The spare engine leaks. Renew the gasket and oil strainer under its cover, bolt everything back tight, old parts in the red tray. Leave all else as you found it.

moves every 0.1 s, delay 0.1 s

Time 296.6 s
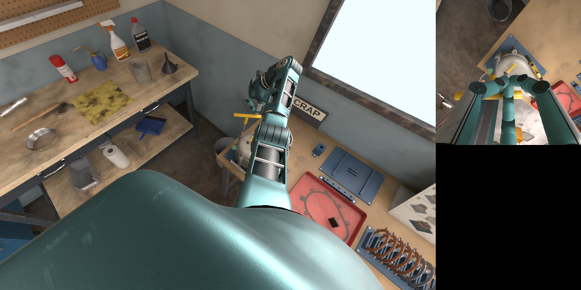C559 R542652383500600501584501446000t500493654i508505653m493504654e534606312

R467500473
R459500488
R458500508
R464501525499500500500m507496496
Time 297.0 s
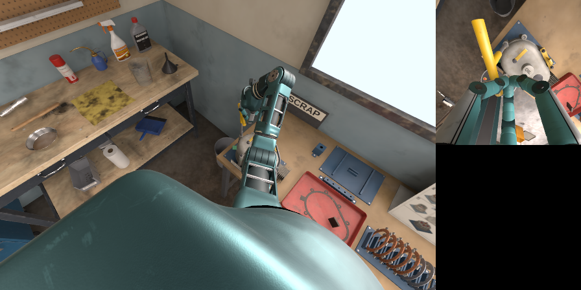C559 R531651372500600501584501446000t500493653i508504653m493504654e528620304

R479500537t500505497
R495500542
R512499536m506496496
R524500527t500505497
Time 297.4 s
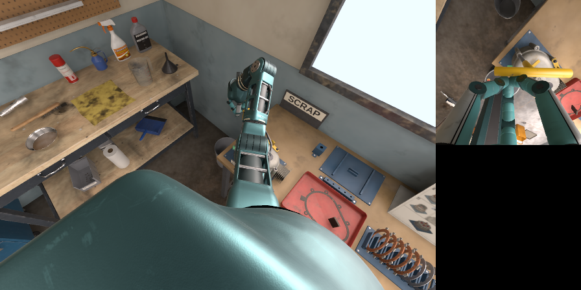C559 R522652385500600500584500446000t500493653i508504652m493504654e523610313

R533500517
R538499503t500504498
R539500489
R530501477t500504498m506497497
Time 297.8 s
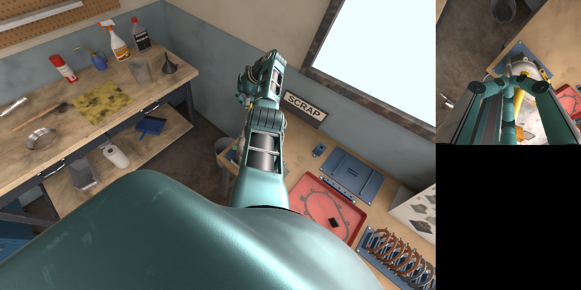C559 R534652392500600500584500446000t500493653i508504652m493504653e530594319

R519501470
R505501465
R490500461m505497497
R474500466
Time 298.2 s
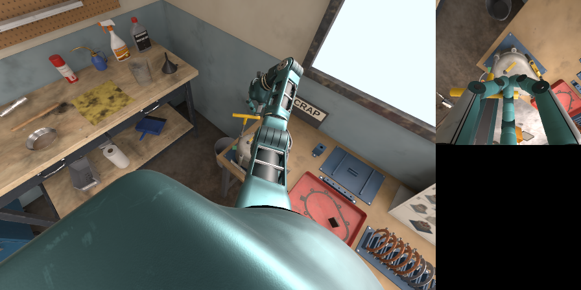C559 R542652381500600501584500446000t500493653i508504652m493504654e534608311

R462500479
R457500498
R460501516t500503498
R472501532
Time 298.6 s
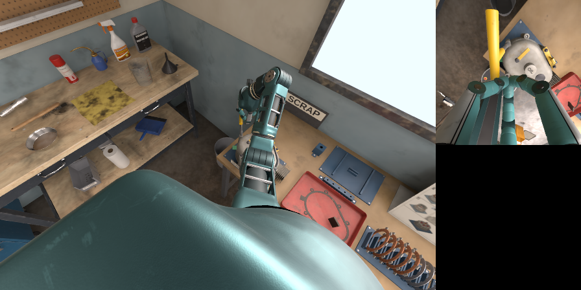C559 R529652373500600501584500446000t500493653i508504652m493504653e526620305

R488500542m505497497
R505499540t500503498
R519499532
R528500523
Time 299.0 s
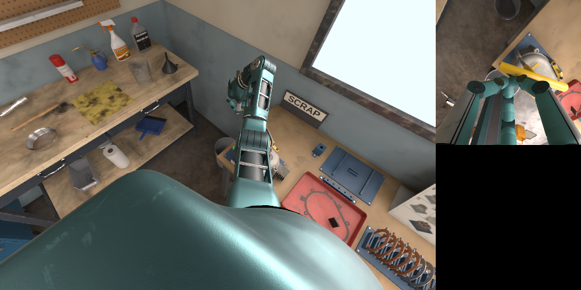C559 R522652387500600500584500446000t500493653i507504652m493504653e524607314

R536499509
R541499495
R535501482
R524501473t500503498
